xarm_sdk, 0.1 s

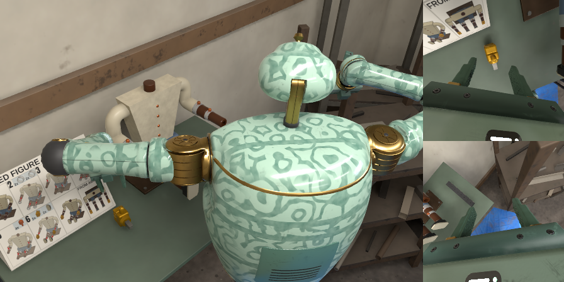R 454 -281 459, 62 -1 -78, 1 -100 1, 72. L 365 475 181, 15 -10 -98, 9 -99 11, 65. Base. Camera -802 289 1268, 78 -10 -61, -11 -99 2
right.set_servo_cartesian([453.9, -281.0, 459.3, 179.0, -38.4, 1.0])
right.set_gripper_position(556)
left.set_servo_cartesian([365.1, 475.0, 180.9, 173.4, -8.2, 6.4])
left.set_gripper_position(502)
base.move(0.0, 0.0, 0.0)

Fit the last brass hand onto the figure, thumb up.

right.set_servo_cartesian([454.1, -281.3, 459.0, 179.0, -38.4, 0.9])
left.set_servo_cartesian([365.0, 478.7, 157.0, 174.3, 2.4, 17.8])
